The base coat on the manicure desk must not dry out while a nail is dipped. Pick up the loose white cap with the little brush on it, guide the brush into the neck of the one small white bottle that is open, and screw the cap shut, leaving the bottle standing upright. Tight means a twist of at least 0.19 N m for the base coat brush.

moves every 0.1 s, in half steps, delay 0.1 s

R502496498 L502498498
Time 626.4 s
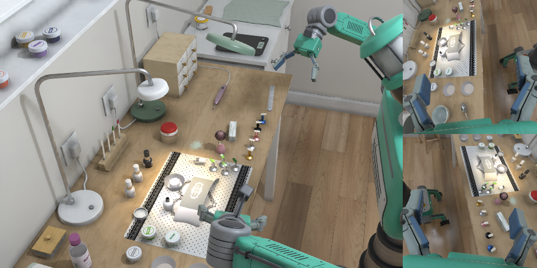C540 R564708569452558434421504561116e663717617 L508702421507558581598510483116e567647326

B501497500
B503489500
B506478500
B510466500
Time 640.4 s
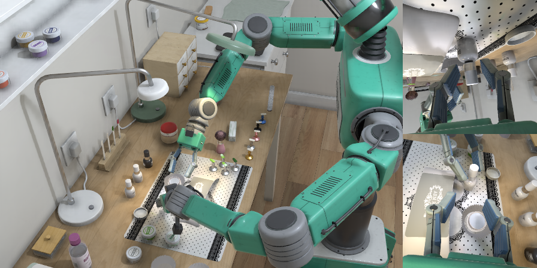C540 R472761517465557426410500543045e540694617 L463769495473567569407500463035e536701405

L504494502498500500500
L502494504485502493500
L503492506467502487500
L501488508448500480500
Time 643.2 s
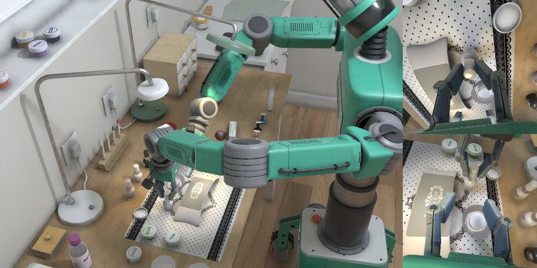C540 R472761517465557426410500543045e540694617 L462766497500600500409500542019e517681440

L504516500500612498500
L504516500500612500500
L504516500500612500500
L504516500500612498500
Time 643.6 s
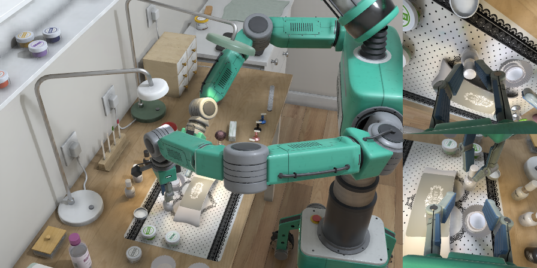C540 R472761517465557426410500543045e540694617 L462766497500600500470500595019e517683439

L504516500500612498500
L504516500500612500500
L504516500500612500500
L504516500500612498500e498526498
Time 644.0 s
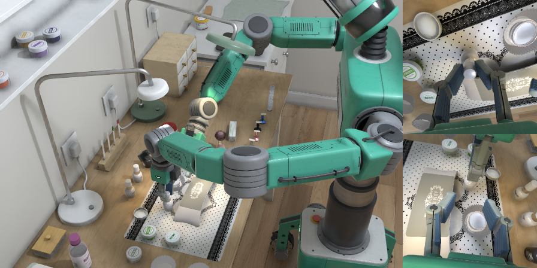C540 R472761517465557426410500543045e540694617 L462766497499600500550500586019e517685438

L504516500500612498500e498526498
L504516500500612500500e496524500
L504516500500612500500e498524498
L504516500500612498500e498522500
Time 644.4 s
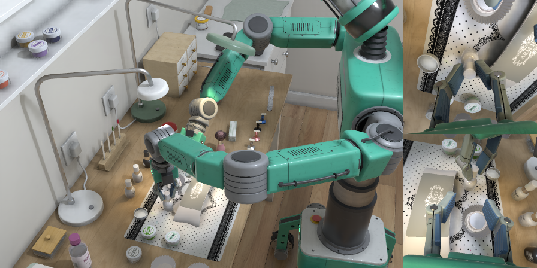C540 R472761517465557426410500543045e540694617 L462766497499600500598501521019e517688437

L504516500500612498500
L504516500500612500500
L504516500498612500500
L504516500498612500500
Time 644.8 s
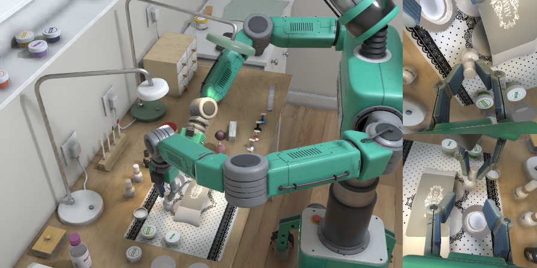C540 R472761517465557426410500543045e540694617 L462767497499600501581501442019e517690436

L502516500500612498500
L502516500500612498500
L504516500498612500500
L504516500498610500500
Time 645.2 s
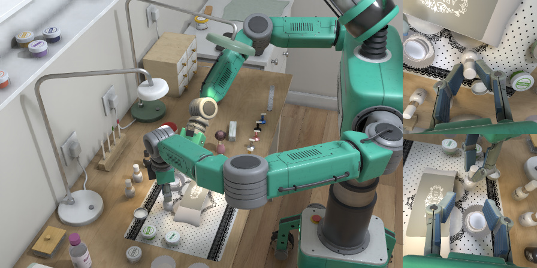C540 R472761517465557426410500543045e540694617 L462767497500600501512501401019e517691436

L504510500500590500500
L504504500500562500500
L504502500500532500500
hold
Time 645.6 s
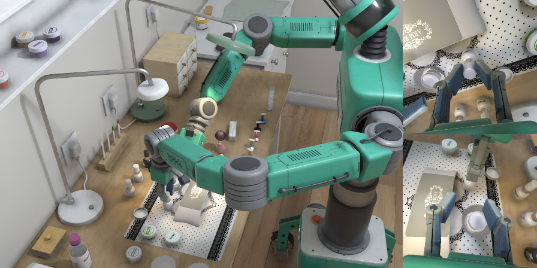C540 R472761517465557426410500543045e540694617 L462767497500600500449500414019e517691435

hold
L502496502
hold
hold
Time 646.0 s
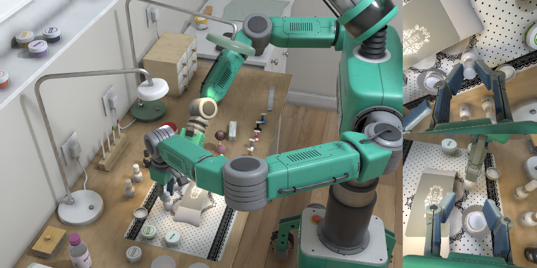C540 R472761517465557426410500543045e540694617 L462767497500600500445500416019e517691435

hold
L504496502500500500513
hold
hold
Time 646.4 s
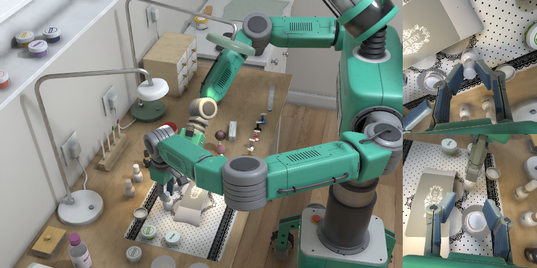C540 R472761517465557426410500543045e540694617 L462767497500600500445500416019e517691435

L502496500
hold
hold
hold
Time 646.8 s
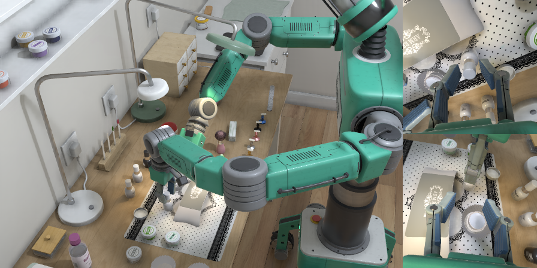C540 R472761517465557426410500543045e540694617 L462767497500600500445500416032e517691435

L502498502500482500500
L502500502500452500500
L504500502498422500500
L504496502498402500500
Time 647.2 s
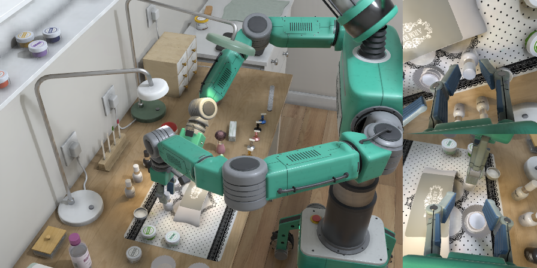C540 R472761517465557426410500543045e540694617 L462767497500600501460501408032e517691436

L502494502500392500500
L502494502500390500500
L502496502500390500500
L502496502500390500500
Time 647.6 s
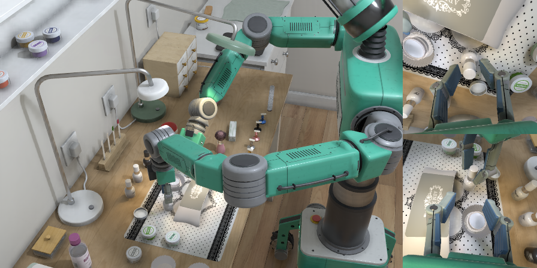C540 R472761517465557426410500543045e540694617 L462767497500600500536500407032e517689436

L502494500500390500500
L502494500500388500500e498502504
L504494502500388500500
L504496502500390500500
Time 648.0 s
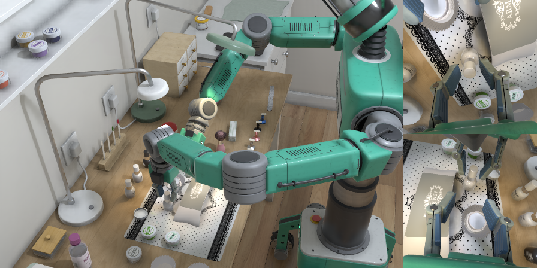C540 R472761517465557426410500543045e540694617 L462766497500600500593500464032e517688437

L502494502498400500500
L502496500498414500500
L502496502500442502500
L504496502500474500500
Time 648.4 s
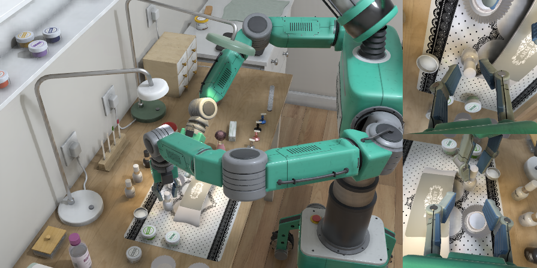C540 R472761517465557426410500543045e540694617 L462766497500600500593500537032e517686438

L502496500500494500500
hold
hold
hold
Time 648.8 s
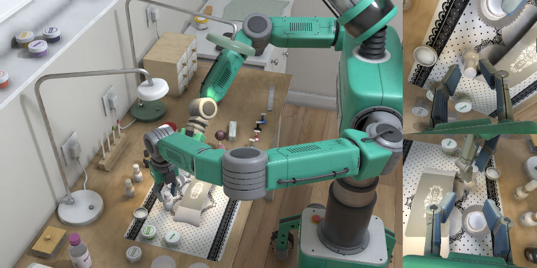C540 R472761517465557426410500543045e540694617 L462766497500600500588500548032e517686437

hold
L504496500
hold
hold
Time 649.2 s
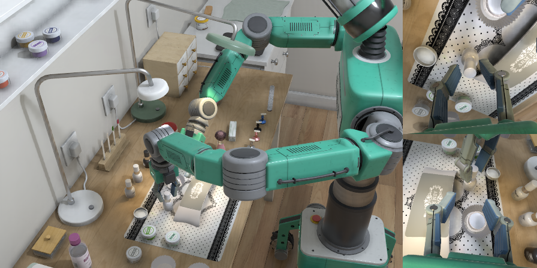C540 R472761517465557426410500543045e540694617 L462766497500600500588500547032e517686437

L502496502500500500468
hold
hold
hold
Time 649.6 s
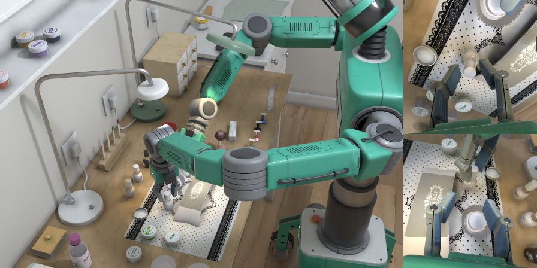C540 R472761517465557426410500543045e540694617 L462766497500600500588500547031e517686437

hold
hold
hold
R497498488492500505500 L502490502
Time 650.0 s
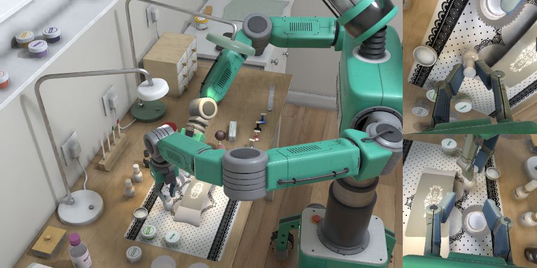C540 R472761517465557426410500543045e540694617 L462766497500600500588500547018e517686437

R487502469481500510500 L502478502
R480510456475500512500 L502464502
R475510448477500512500 L502454500
R475510448485500507500 L502454500
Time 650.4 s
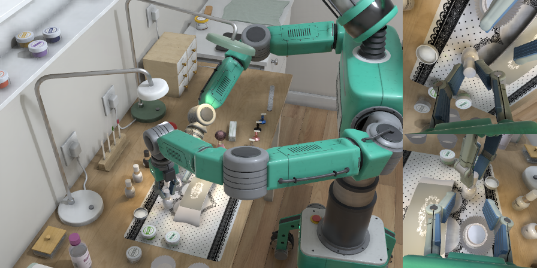C540 R469763511462547420410500543045e540707616 L462763497500600500588500547018e518684437

R480508454492502505500 L502462500
R485506463 L502474502
R492502475
R497498486
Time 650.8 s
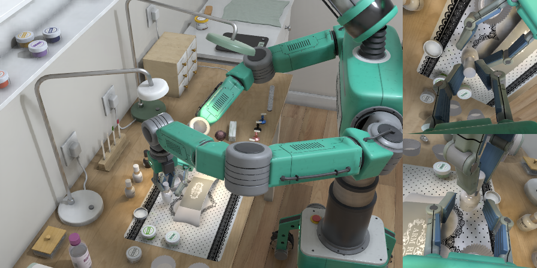C540 R464765500461540417410500543045e542720604 L462755497500600500588500547018e518680436

R500496496
hold
hold
hold
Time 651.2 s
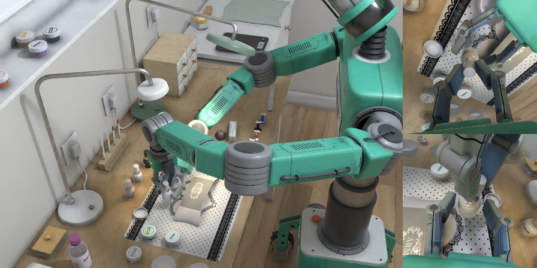C540 R462766498460539417410500543045e543721601 L462755497500600500588500547018e518680436

hold
hold
R506494501
hold
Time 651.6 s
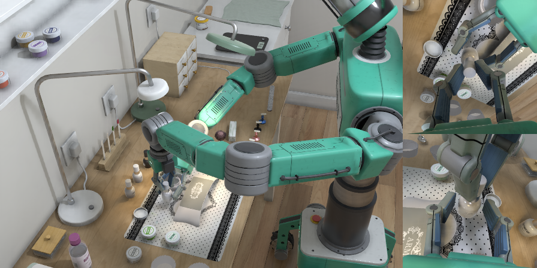C540 R463766498460539417410500543045e543721601 L462755497500600500588500547018e518680436

hold
R502496502500500500460
R502496502500500500460
R504494502500500500460
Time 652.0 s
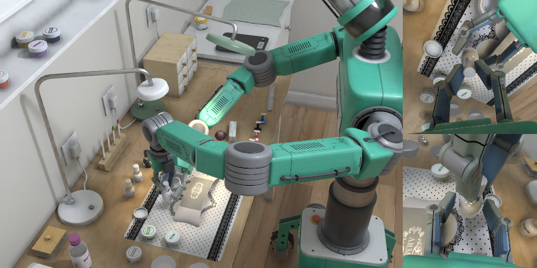C540 R463766498460539417410500543045e543721602 L462755497500600500588500547018e518680436

hold
hold
R504496502500500500464
hold
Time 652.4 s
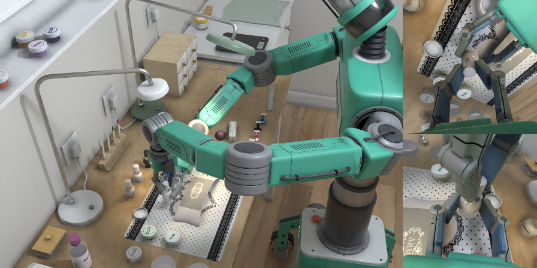C540 R463765498460540417410500543032e543721602 L462755497500600500588500547018e518680436

L502496500500516500500
R502496500500500498500 L502496500500544500500
L502496500500572502500
R502498502 L504496502500596502500
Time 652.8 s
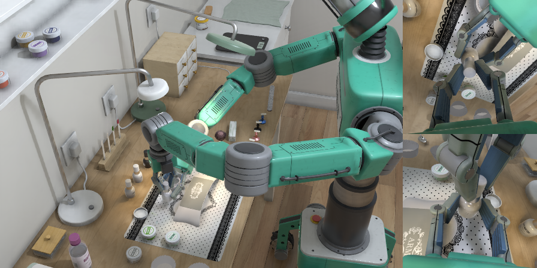C540 R463765498460540417410500543032e543721601 L462755497500600500594500533018e518681436

L504496504500608500500
L502494504500612500500
L502494504500614500500
L504494502500614500500
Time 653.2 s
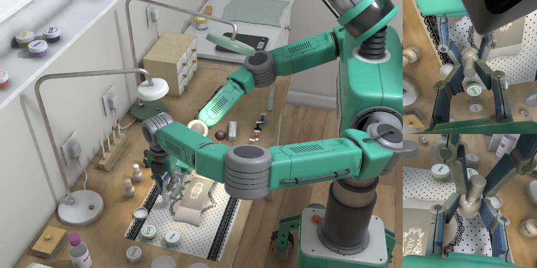C540 R463766498461540417410500543032e543721601 L462756497500600500591500458018e518683436

L504494502500612500500
L504496504500612500500e498516500
L502494504500604500500
L504494504500590500500
